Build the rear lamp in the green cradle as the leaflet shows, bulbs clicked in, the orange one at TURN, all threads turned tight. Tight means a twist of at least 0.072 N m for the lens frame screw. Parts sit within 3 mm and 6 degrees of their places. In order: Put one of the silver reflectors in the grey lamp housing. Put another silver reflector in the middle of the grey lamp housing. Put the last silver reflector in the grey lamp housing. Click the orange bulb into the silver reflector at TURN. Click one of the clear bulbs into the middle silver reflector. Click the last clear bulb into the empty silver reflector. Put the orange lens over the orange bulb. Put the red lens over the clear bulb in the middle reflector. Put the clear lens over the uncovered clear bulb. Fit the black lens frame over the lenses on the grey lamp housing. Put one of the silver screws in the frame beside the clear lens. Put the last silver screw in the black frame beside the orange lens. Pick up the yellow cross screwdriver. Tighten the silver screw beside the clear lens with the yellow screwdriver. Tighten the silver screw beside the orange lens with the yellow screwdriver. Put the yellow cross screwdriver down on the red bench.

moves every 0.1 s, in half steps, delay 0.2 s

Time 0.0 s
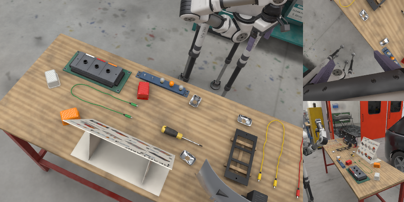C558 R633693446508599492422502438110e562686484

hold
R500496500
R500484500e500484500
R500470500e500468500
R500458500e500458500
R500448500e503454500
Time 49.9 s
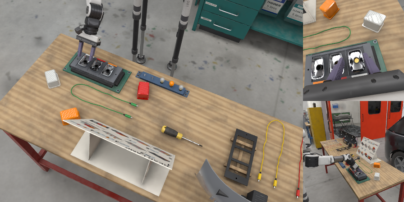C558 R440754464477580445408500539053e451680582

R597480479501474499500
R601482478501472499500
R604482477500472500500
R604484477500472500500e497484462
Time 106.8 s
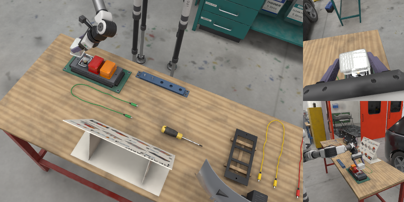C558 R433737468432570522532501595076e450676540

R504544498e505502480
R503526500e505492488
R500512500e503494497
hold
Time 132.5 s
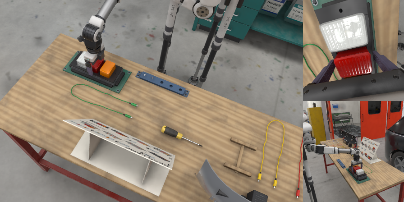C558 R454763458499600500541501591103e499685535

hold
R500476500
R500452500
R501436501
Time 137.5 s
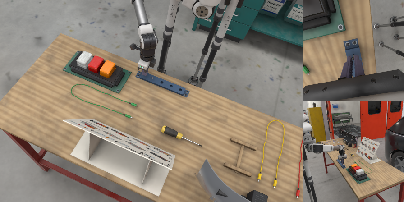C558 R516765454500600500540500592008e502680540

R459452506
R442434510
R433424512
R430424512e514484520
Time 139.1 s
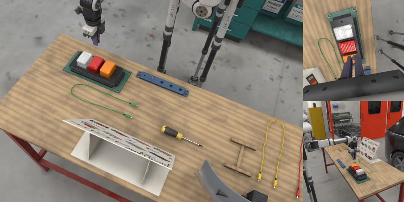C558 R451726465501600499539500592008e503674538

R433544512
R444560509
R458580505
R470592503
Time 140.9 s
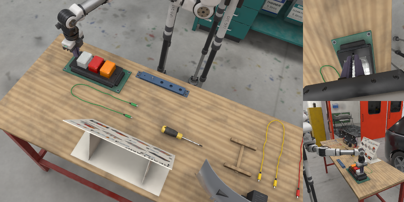C558 R428756469500600500540500591008e497692529

R500510500
R499506499
hold
R500502500
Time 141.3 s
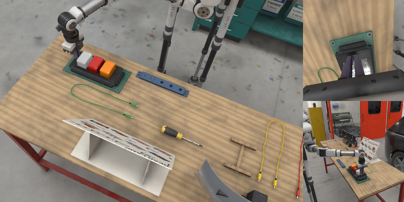C558 R428759469501600500540499591008e497694528

hold
R500500500
hold
R500502500
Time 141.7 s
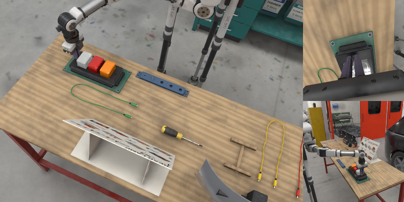C558 R428759469501600500540499591008e497694528

R500506500
R500508500
R500510500
R500508500
R500506500
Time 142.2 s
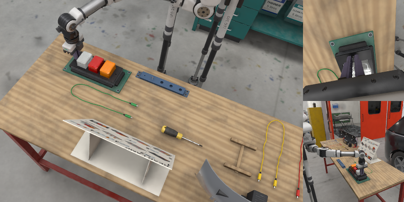C558 R428761469501600500540500591008e496695528

hold
hold
hold
R501500499500500500514
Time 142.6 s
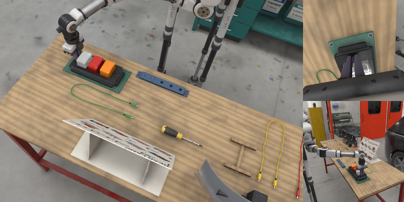C558 R428762470501600500540499591008e496695528

hold
hold
hold
hold
R499500501
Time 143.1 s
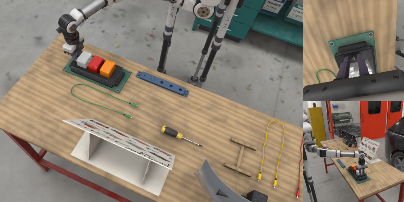C558 R428762469501600500540499591022e496695528

hold
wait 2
R500480500
R500460500
R500448500
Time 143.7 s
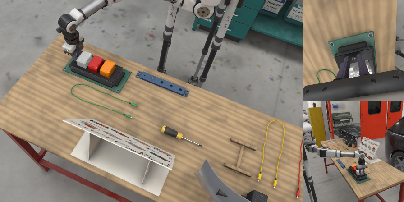C558 R428762469501600500540499591022e496695528

R501448499
R510462498500494500500
R525480496500488500500
R548484492500478500500
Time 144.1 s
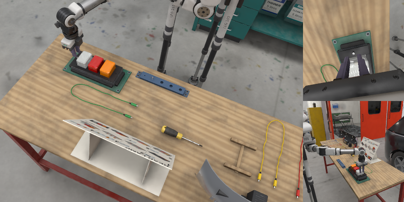C558 R428752469501600500540499591022e497690528

R566476487500470500503
R578472484499464499500
R581474484499462499500e512484538
R583476483500462500500e512490535
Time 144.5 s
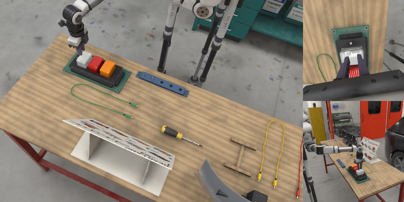C558 R438747467500600500526500597022e499686534

R583482483500462500500e511488529
R584486484500462497500
R585490483500462497500
R585494483500462500500
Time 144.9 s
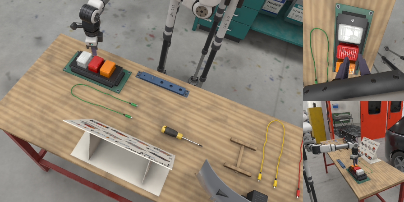C558 R458741463499600500494500600025e502681543

R585498483500462500500
R585502483500462497500
R585506483500462497500
R585510483499462499500
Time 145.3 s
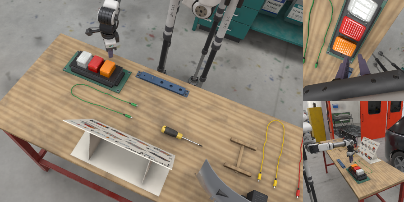C558 R474740460499600500469500595025e504680546

R585514483500462500500
R583518483500462500500
R583522483499462499500
R581526484500462497500
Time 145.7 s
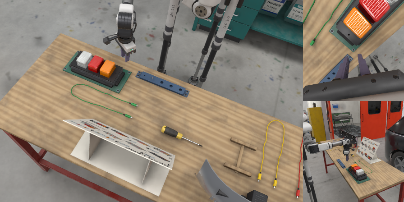C558 R495743456499600500440499580025e504680546

R581528484501462499500
R580532483500462500500
R577536483500464500500e484524470
R566540487499470499500
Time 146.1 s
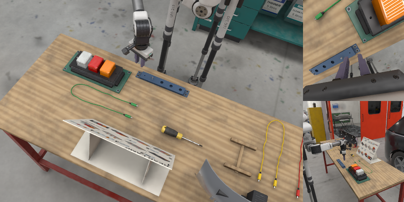C558 R511748453500600500422500562025e502682543

R552542490499476499500
R529540494500486500500
R511534497500494500500
R503520500
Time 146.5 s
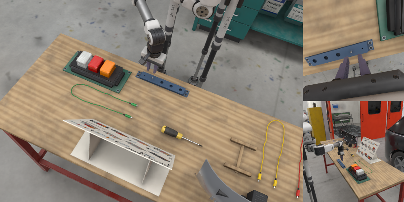C558 R525756450500600499409500543025e499687536

hold
hold
R500500500
R500504500
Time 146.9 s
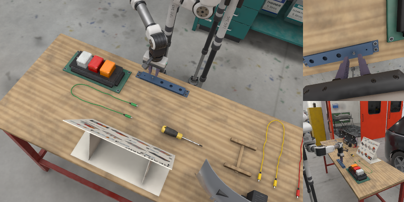C558 R527761450500600499408500540025e498689535

R500514500
R499524499501500499497
R497530500
R497534500
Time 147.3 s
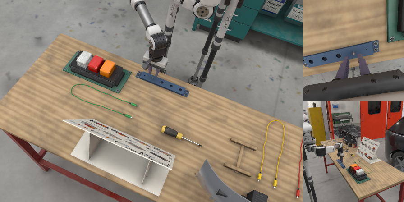C558 R527763450500600500408500540025e498690535

R500526500
R500516500
R500508500500500500497
hold
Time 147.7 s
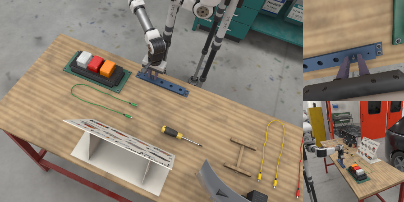C558 R527769450501600500408500540022e498693534

R500500500500500500497
hold
R500500500500500500497
hold
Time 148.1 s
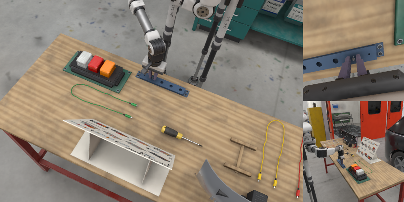C558 R527770450501600500408501540016e498694534

R500500500500500500497
hold
R500500500500500500497
hold
